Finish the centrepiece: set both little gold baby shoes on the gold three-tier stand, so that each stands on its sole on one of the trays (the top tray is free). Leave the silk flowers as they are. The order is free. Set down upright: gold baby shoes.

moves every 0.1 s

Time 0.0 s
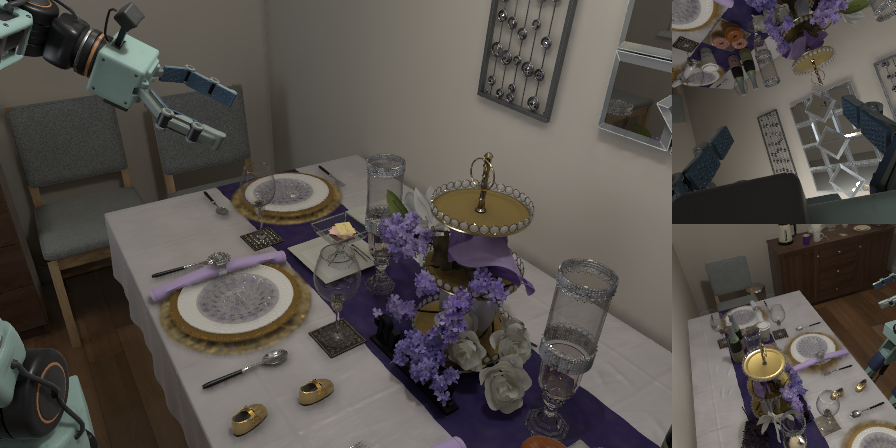C530 R463568439586550508495492600138e402543346

hold
R500498500
R500492500e500492500
R500484500e500483500
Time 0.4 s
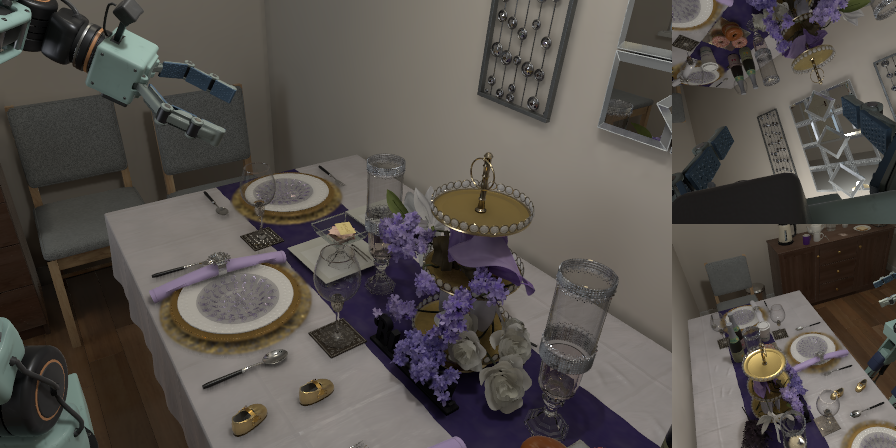C530 R463565439586550508495492600138e402541346

R500478500e500479500
R500475500e500479501
R500476500e500479501
R500478500e500479500
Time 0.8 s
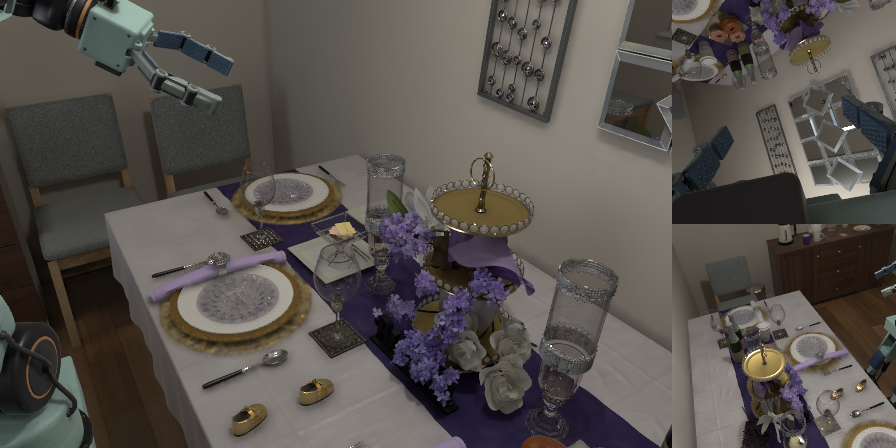C530 R463554439586550508495492600138e402532346

R500480500e500480500
R500480500e500480500
R500480500e500480500
R500481500e500480500
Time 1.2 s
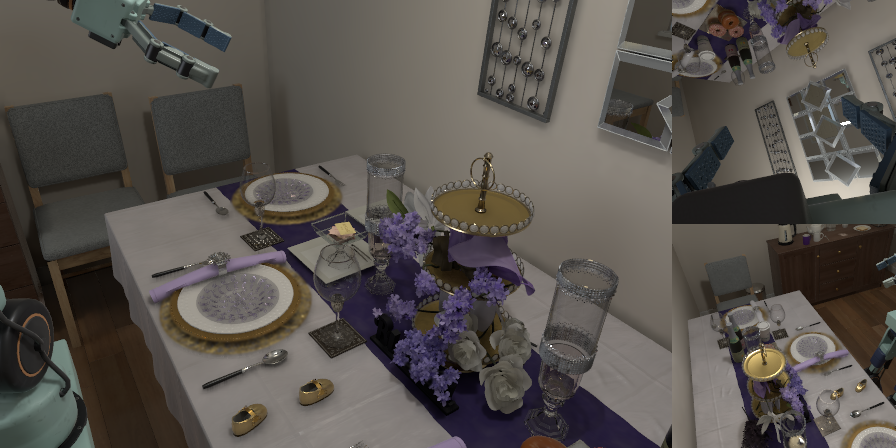C530 R463546439586550508495492600138e402523346

R500483500e500480499
R500488500e500482499
hold
hold
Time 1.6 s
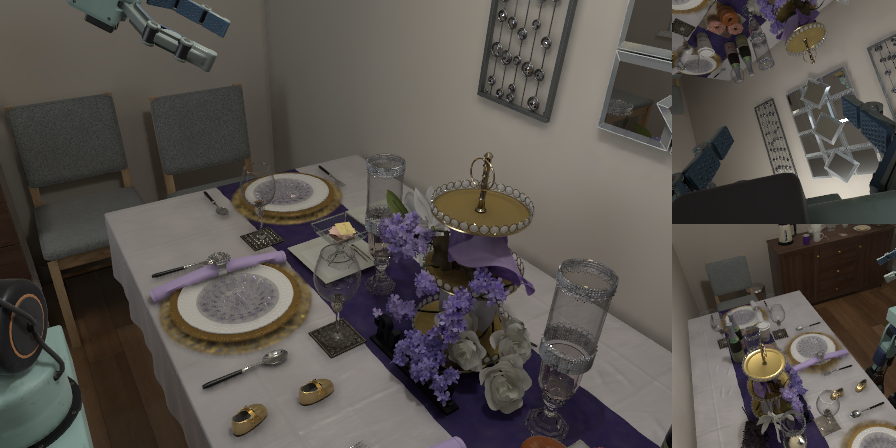C530 R463542439586550508495492600138e402516346

hold
hold
hold
R509511495505500502500
R518524490511500505500
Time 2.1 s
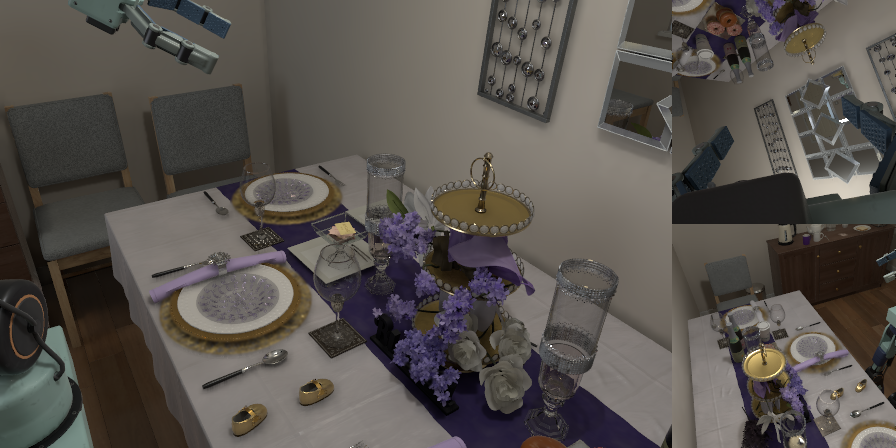C530 R464543438586550509495489599138e402517344

R525535486515501508500
R527542486518503510500
R527545488519505511500
R527546488519506512500e501507482
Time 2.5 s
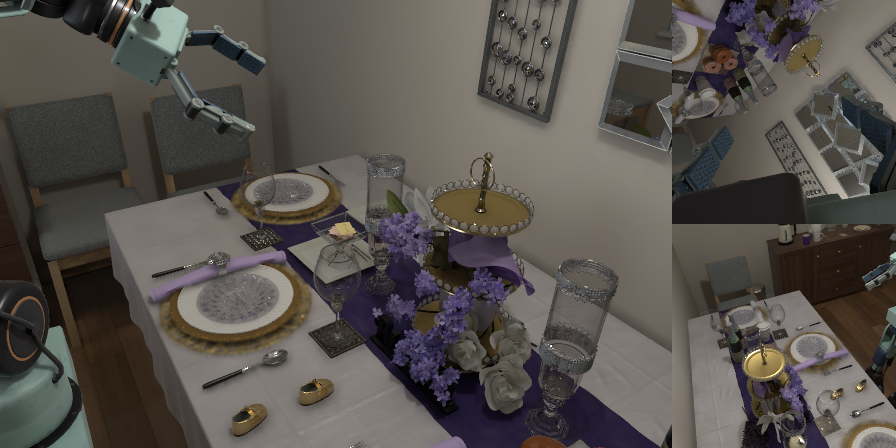C530 R474559433580557519501467595138e402521333

R526545489518508512500e501504489
R526545489518510511500e498502496
R524544489518511510500e496500500
R522544488518512510500e496498504
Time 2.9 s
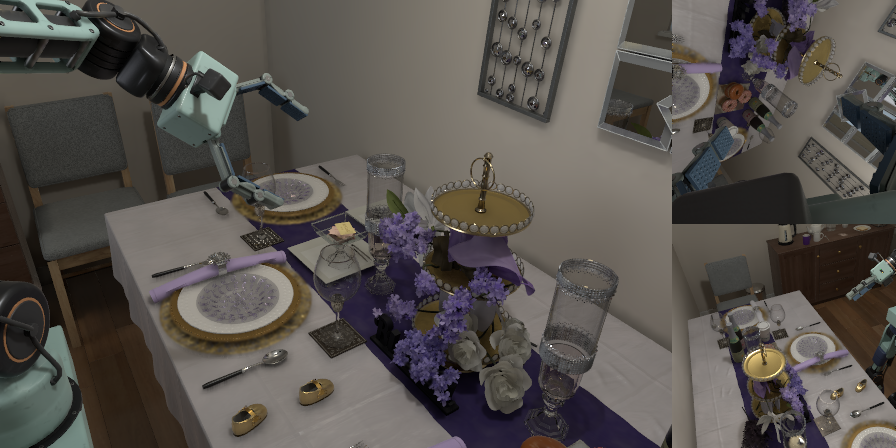C530 R487581428572564526523442578138e401522330

R519544487517512511500
R517546487517511511500
R516546486516511512500
R515547485516511513500
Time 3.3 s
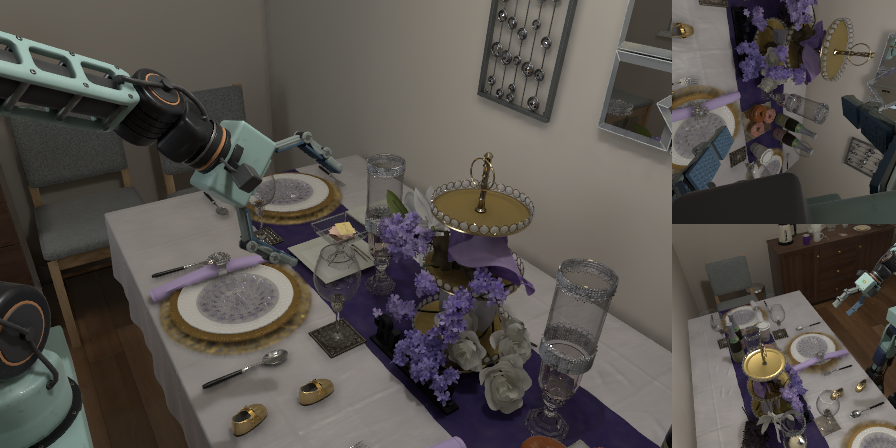C530 R495601422566568531546430555138e400520335

R515548484515511513500
R515548483514512513500
R513547485514514512500
R511544491514514511500
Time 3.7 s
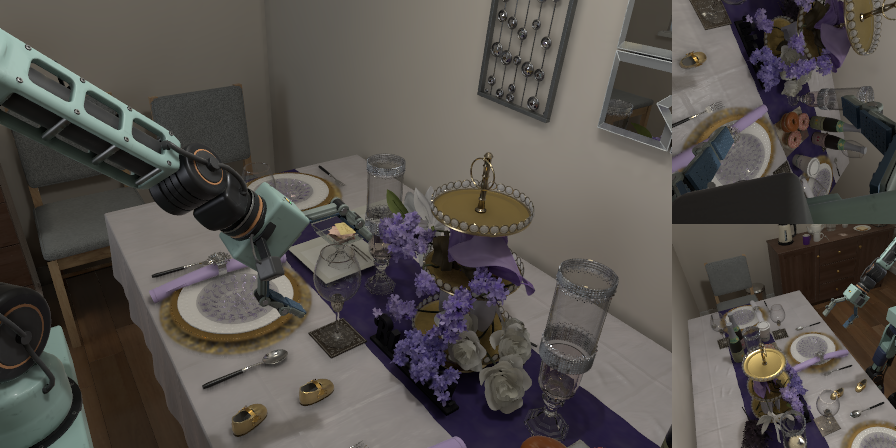C530 R502622415559572536567432528138e403515354

R505545499513515512500
R503545507511517511486
R499548513510519511500
R495548517509518511473
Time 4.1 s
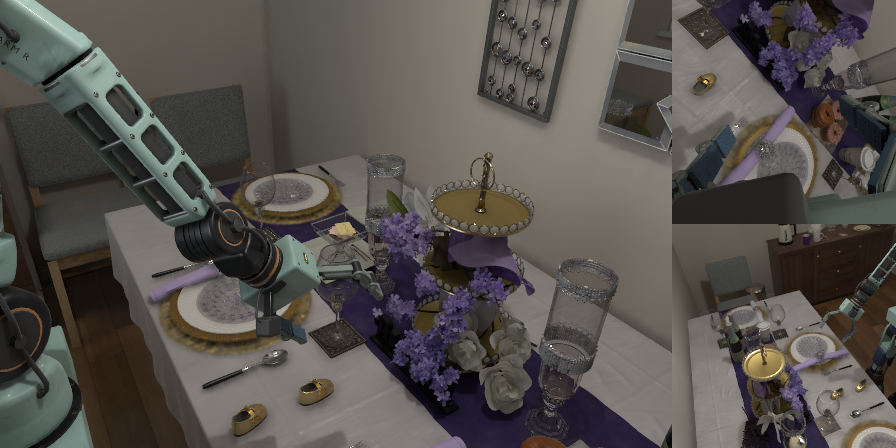C530 R503642417555576535582442497129e415516385

R491547519508518511500
R488545522508518511480
R485542525508517512500
R484540527509517513477
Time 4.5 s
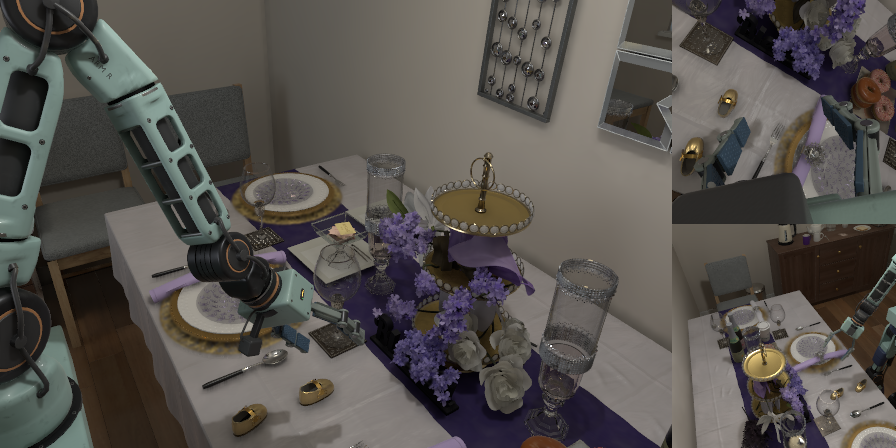C530 R499660425552580531585457470100e425526408

R484538527509517513500e514521528
R483537527508517513477e514522525
R484537526508517513500e517522521
R486539523508517513500e521524519
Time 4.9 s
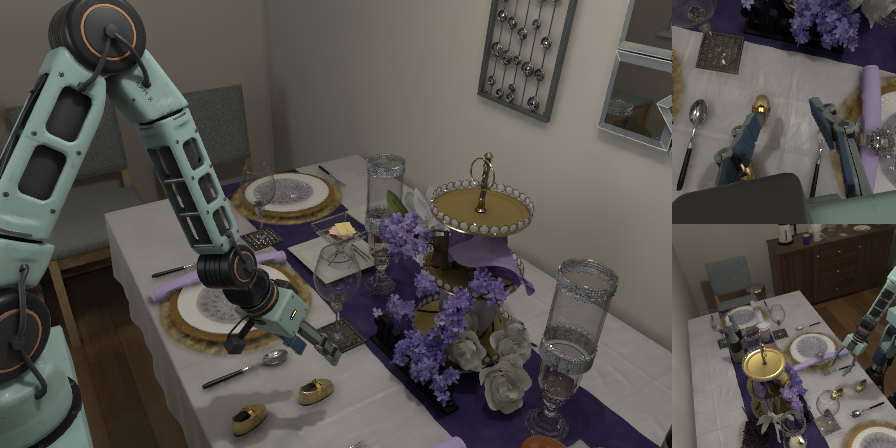C530 R492677437544585528580478444071e431536420

R489537518506515512500
R491532513505513510500
R495525508505510507500
R497519504504508505500
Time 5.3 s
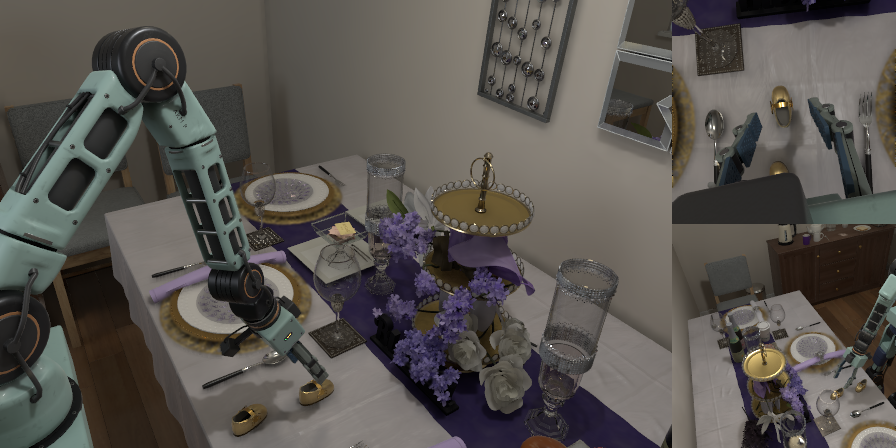C530 R487694445535589527565497424068e440546426

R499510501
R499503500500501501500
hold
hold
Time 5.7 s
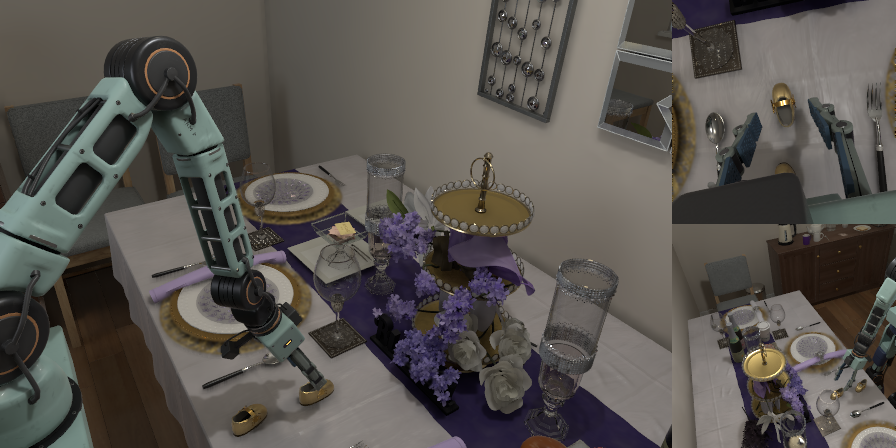C530 R487697445534590527562500422068e441548427

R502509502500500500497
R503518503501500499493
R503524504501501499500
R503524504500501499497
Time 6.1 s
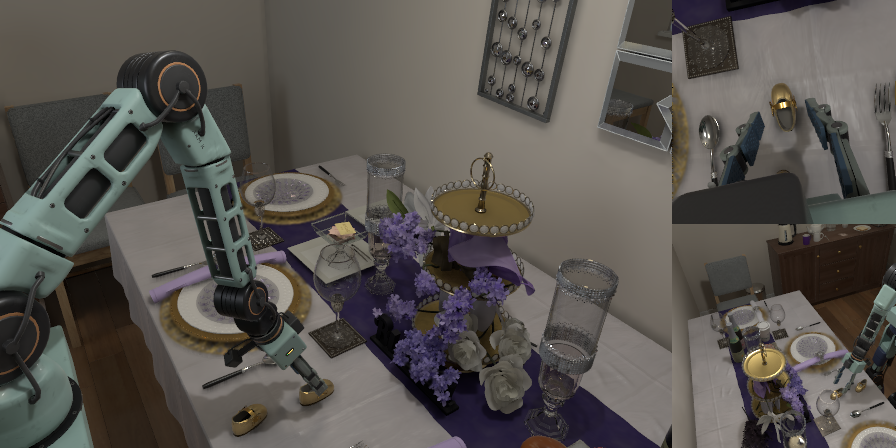C530 R488703446535589528562500421061e444555431

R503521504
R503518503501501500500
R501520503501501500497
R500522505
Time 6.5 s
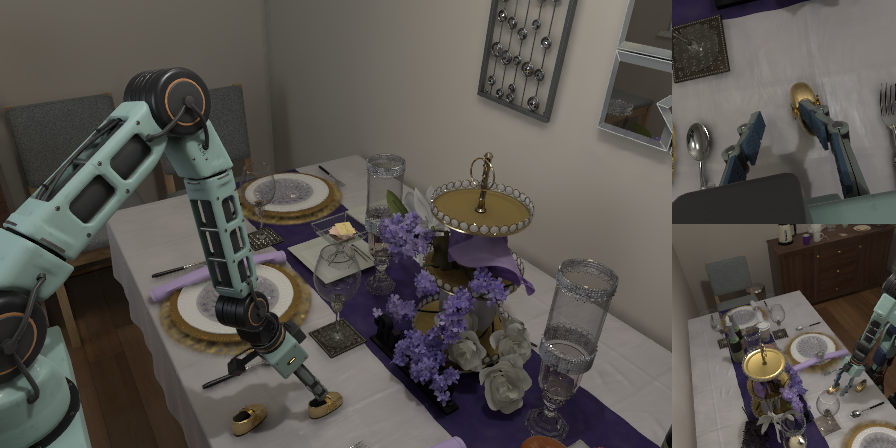C530 R490708446539588526559498420057e443561436

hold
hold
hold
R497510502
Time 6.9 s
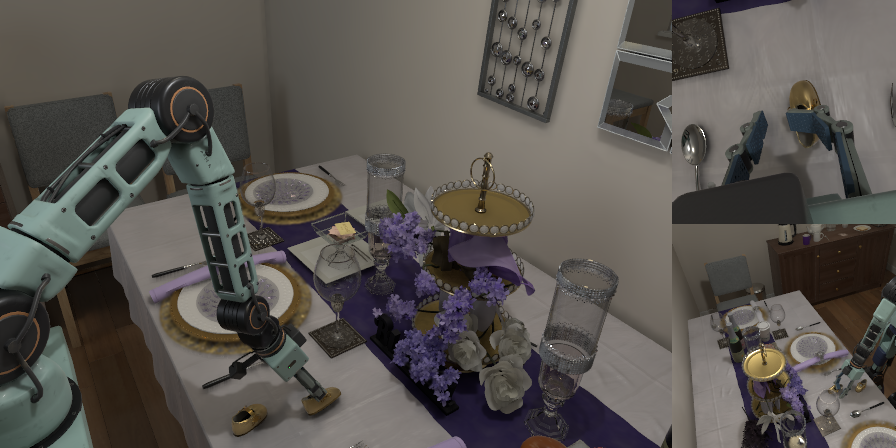C530 R489711448538589526560498420051e443564437

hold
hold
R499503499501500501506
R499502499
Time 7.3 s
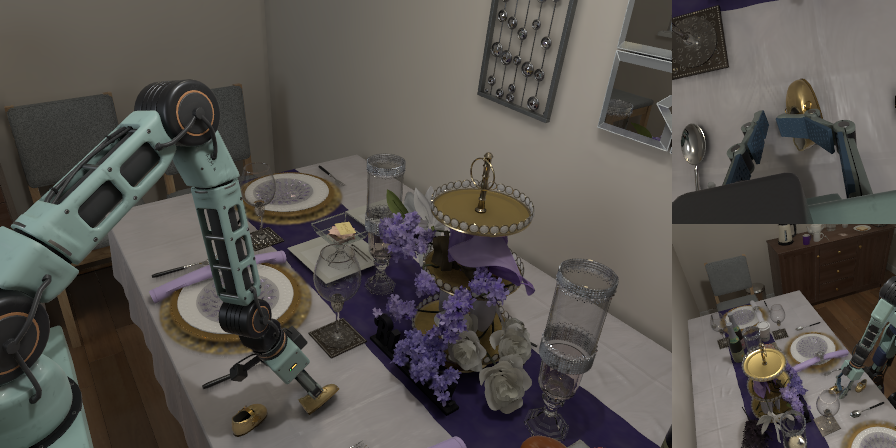C530 R489713448537589528561500421049e445565436

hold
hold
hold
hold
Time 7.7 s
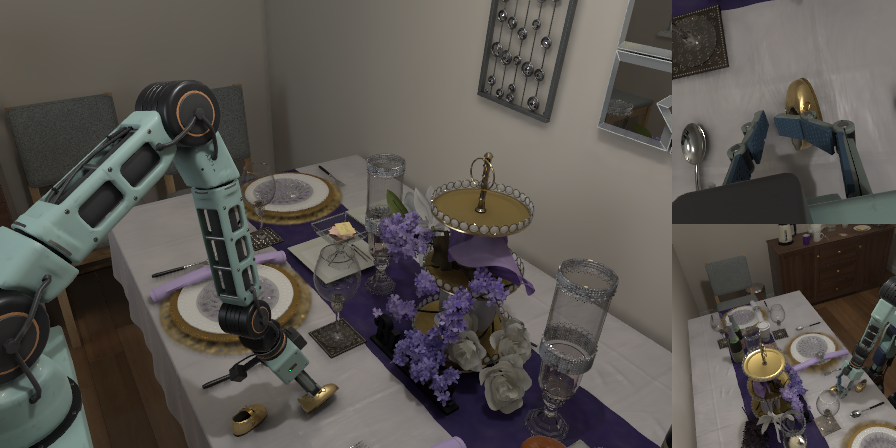C530 R489713448537589528561500420049e446565436

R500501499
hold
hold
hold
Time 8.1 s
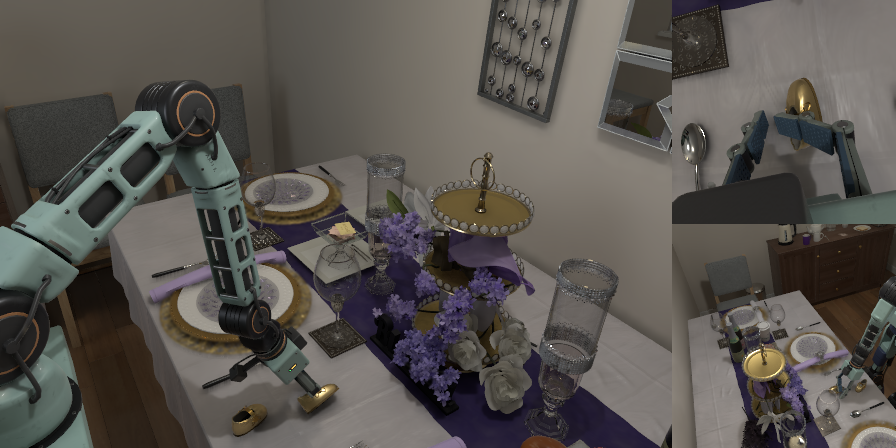C530 R489713448537589528561500420049e446565436

R500498498
R501494498500500500510
R501491497
R501490496
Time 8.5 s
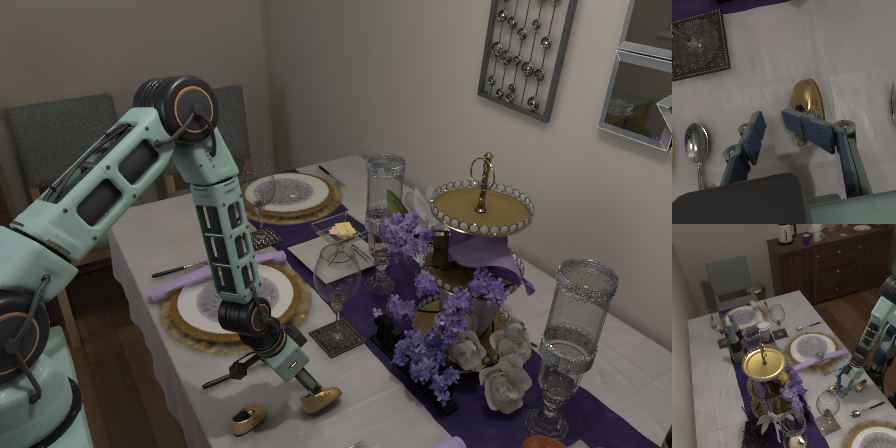C530 R489710448537589528561500420062e445562435

R502487496
R502485496
R500485493500500501500
R499486489500500502500
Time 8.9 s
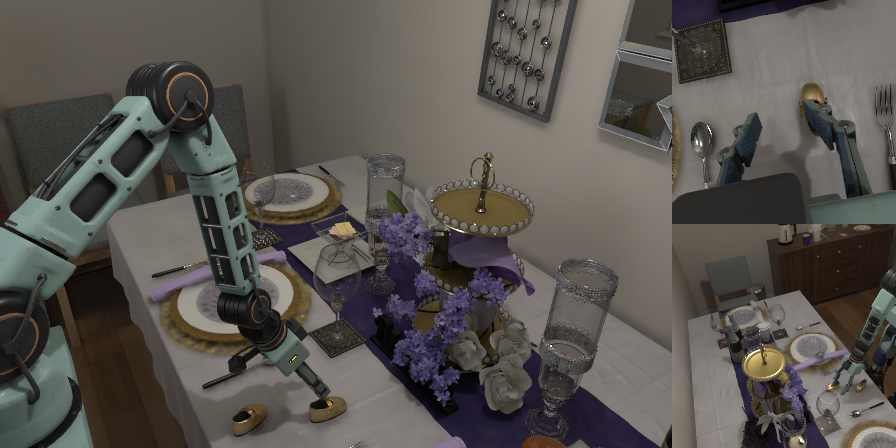C530 R490705446536589528561500420068e445556431

R499490485500500502500e505487486
R498494484500499502500e507491487
R498497489500500502500e506495491
Re502498497
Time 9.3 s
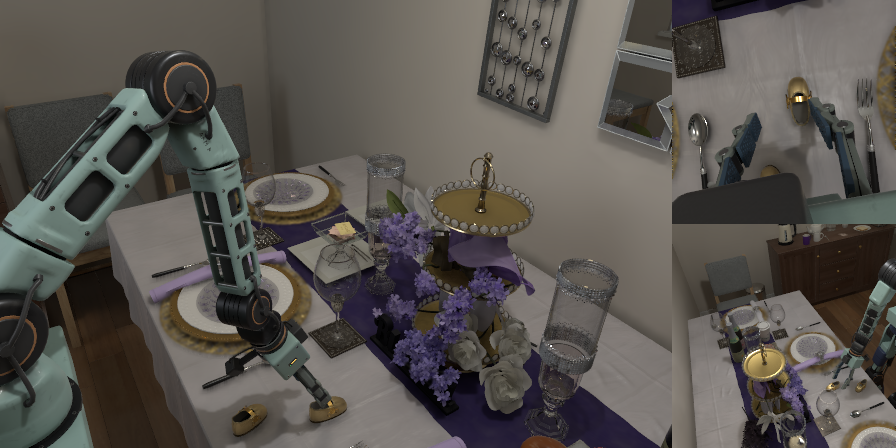C530 R489701439533590528561502421069e448552426

hold
hold
R504503497500503499496
R508506494500506498491
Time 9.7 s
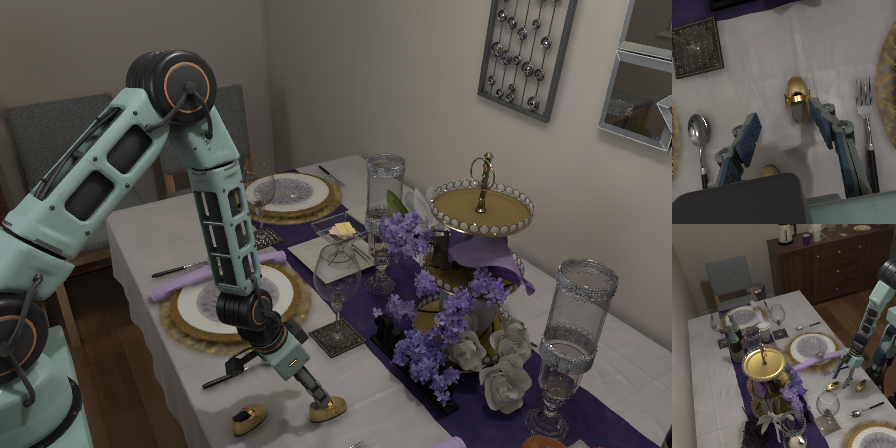C530 R489702439534590527559502419069e448553426

R510512493500507498500
R511517494500507498494
R508519497
R505518501500502499500
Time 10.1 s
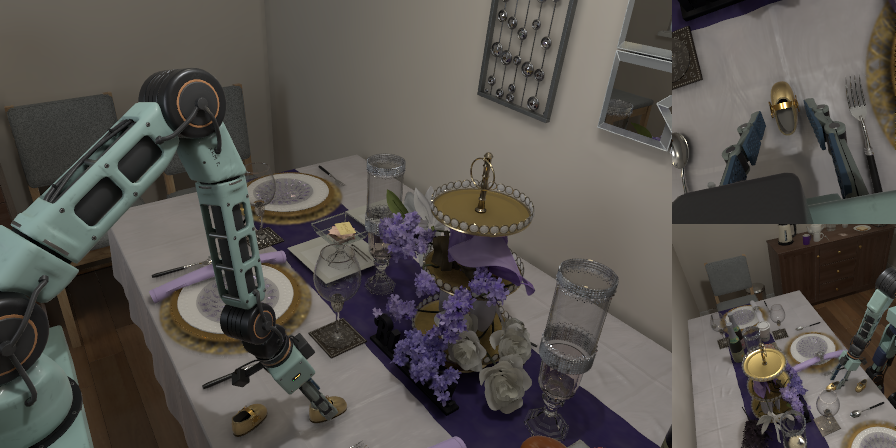C530 R494708436539589524552501414057e450560431

R503515502
R502512502
R501507500
hold
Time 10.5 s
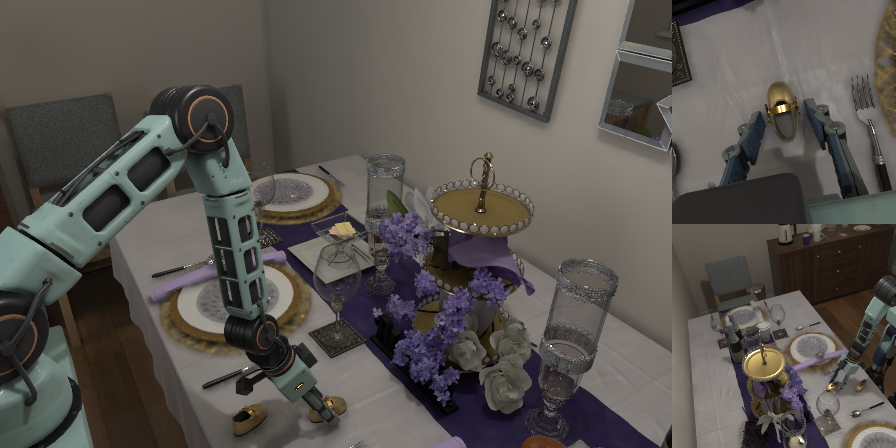C530 R495713437539589524551500414057e451566433

hold
hold
R500500500500500500469
hold
